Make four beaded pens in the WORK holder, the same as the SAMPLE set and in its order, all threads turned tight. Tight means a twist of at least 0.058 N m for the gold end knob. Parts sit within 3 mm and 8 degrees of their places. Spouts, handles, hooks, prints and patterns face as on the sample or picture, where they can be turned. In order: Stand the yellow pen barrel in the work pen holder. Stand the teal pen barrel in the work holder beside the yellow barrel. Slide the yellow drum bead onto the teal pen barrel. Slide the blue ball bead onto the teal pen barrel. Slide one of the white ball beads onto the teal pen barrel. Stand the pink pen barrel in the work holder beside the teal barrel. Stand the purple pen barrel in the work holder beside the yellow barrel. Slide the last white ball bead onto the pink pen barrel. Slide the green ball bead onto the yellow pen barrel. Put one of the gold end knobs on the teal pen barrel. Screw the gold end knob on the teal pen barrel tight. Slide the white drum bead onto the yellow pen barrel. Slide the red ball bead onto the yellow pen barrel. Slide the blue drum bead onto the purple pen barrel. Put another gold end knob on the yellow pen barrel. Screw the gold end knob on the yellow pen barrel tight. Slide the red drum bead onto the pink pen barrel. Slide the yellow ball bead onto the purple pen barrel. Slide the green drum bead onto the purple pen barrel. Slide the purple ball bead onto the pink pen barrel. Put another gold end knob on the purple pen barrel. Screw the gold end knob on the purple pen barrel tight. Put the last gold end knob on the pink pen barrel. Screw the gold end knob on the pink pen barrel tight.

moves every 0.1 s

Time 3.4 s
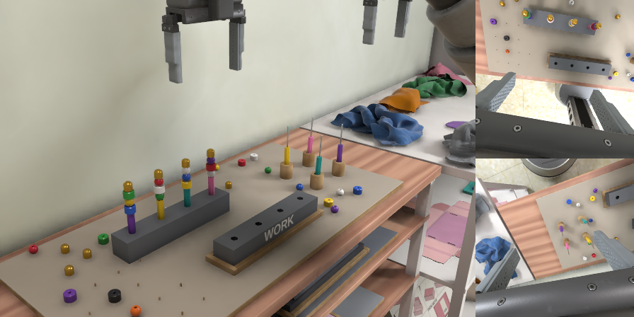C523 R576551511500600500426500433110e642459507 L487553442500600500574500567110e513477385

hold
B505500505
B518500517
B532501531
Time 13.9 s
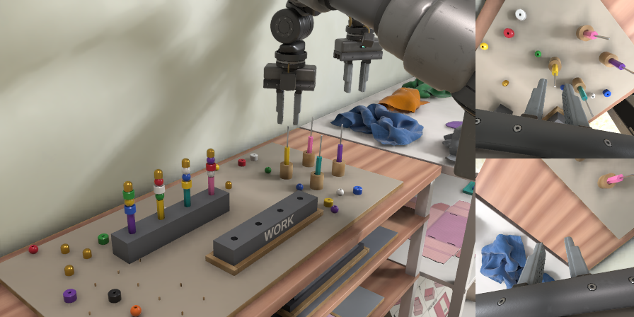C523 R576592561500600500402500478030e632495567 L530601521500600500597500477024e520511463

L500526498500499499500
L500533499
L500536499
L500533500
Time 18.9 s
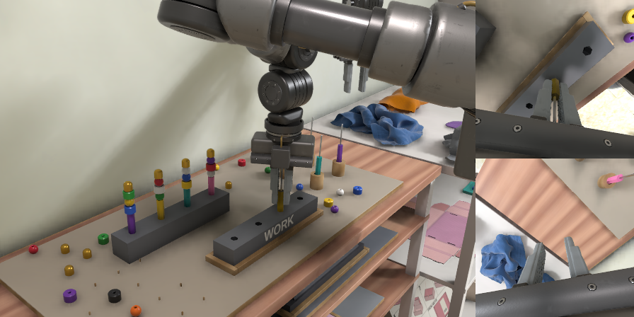C523 R576592561500600500402500478030e632495567 L520619461500600499598500479011e487521419

Le502497503
hold
hold
L500498500
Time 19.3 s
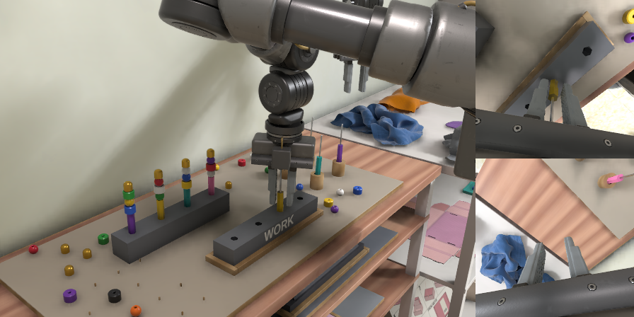C523 R576592561500600500402500478030e632495567 L520619461499600499598500479021e488521420

L500489500
L500479500
L500467500
L501458501500500500504
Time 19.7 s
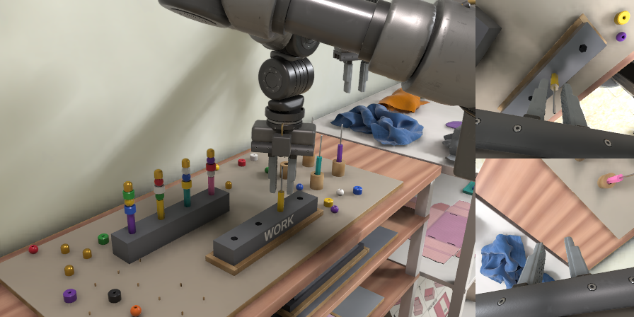C523 R576592561500600500402500478030e632495567 L520610461500600499598500479021e488514417

L505454509
L510456519500501500500
L518468533501501501500e519473527
L524482543e521482540
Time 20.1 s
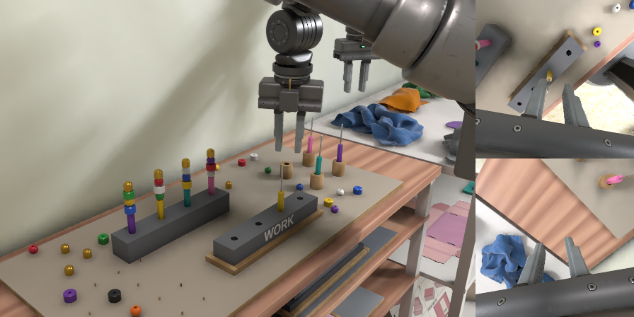C523 R576592561500600500402500478030e632495567 L525593469499600500598501478025e494502421

L526494547e521494547
L525500548501500500500e522501548
L526506548e523505547
L525509546501500501500
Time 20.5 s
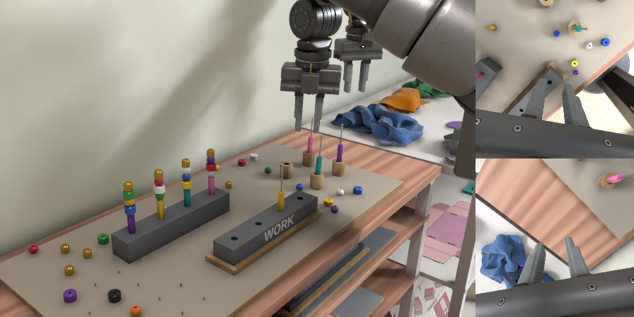C523 R576592561500600500402500478030e632495567 L536592489499600501598502478025e505501441

L523511541501501501500
L520513536
L515513526502500500500
L509511516
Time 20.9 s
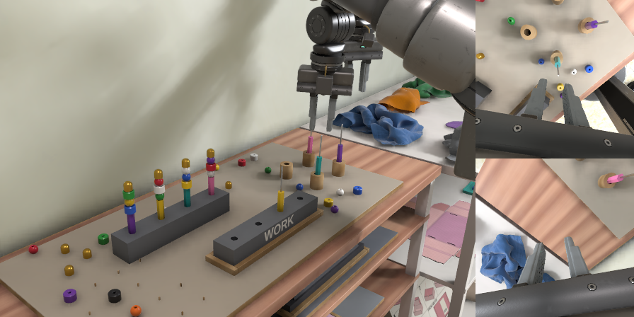C523 R576592561500600500402500478030e632495567 L546598504498600502597503477025e514506455

L504506507
hold
L500500500
hold
L500501500
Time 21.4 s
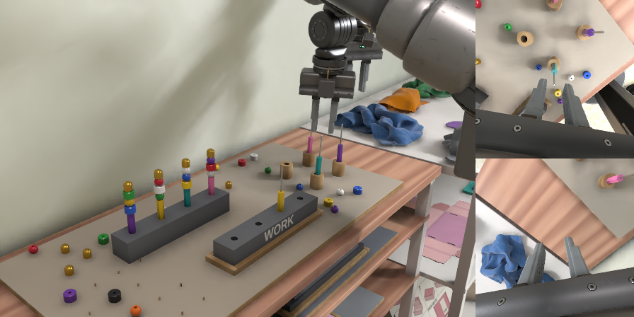C523 R576592561500600500402500478030e632495567 L547599506498600503597503477025e515507457

L499507499
L499515499
L499525500e499514506
L499532501
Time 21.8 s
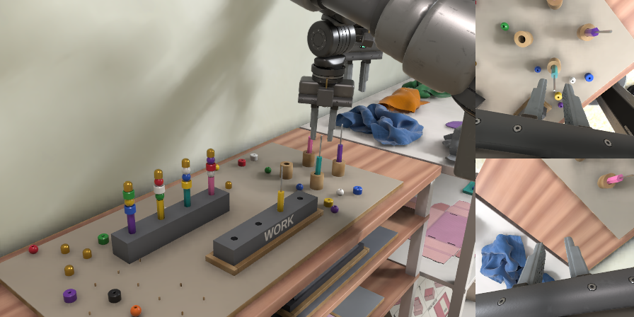C523 R576592561500600500402500478030e632495567 L546605506498600503597503477025e515511459

L499534501
L499532501
L499524500501499501500
L500515500
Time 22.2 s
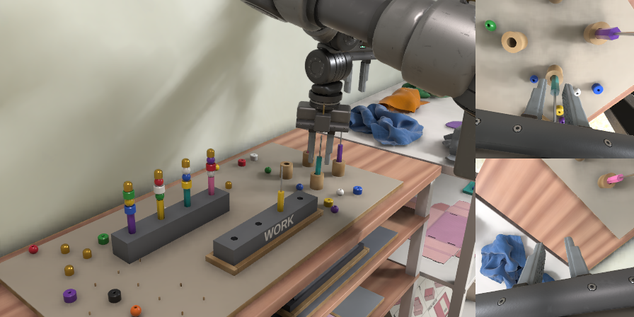C523 R576592561500600500402500478030e632495567 L546619506497600503597503478025e514521462

L500507500
hold
hold
L500499500500500500484
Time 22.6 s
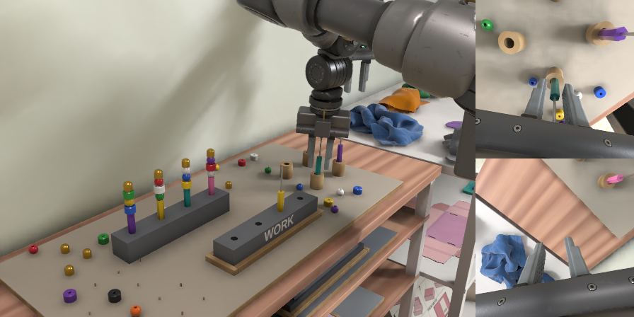C523 R576592561500600500402500478030e632495567 L546620506497600503598504478025e514522462

hold
hold
hold
L500498500500500500497
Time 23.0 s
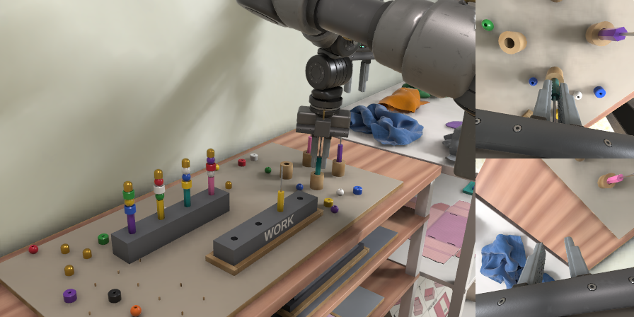C523 R576592561500600500402500478030e632495567 L546620506497600503598504478011e514522462

L500490500500500500497
L499481499500500500497
L493473495500500499497
L485470490499500499497e491476482
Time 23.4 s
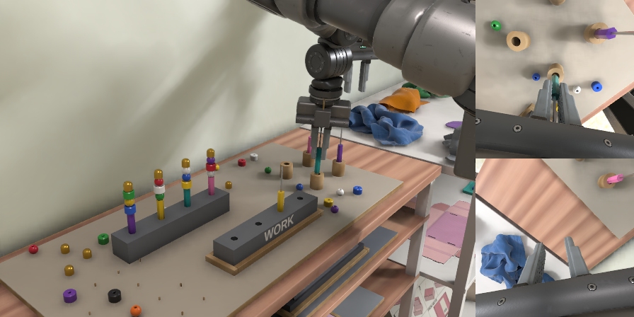C523 R576592561500600500402500478030e632495567 L545613506498600503598503478011e513517459

L473476481499500500497e485478474
L464484473e477485465
L462489467499500499500e474490460
L463490463e475491458
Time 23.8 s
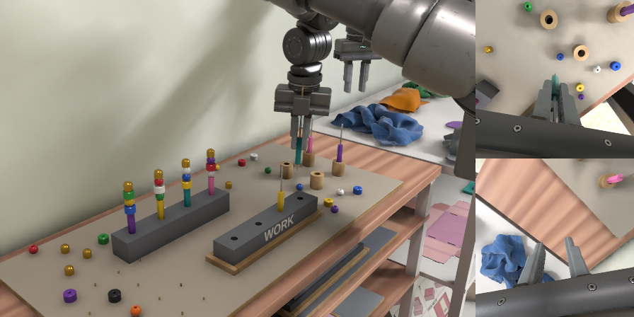C523 R576592561500600500402500478030e632495567 L531605496498600502598502478011e504510446

L468492460e477493457
L470492458e480493455
L474493456499500500500e482495454
L477494455499500499500e485496453
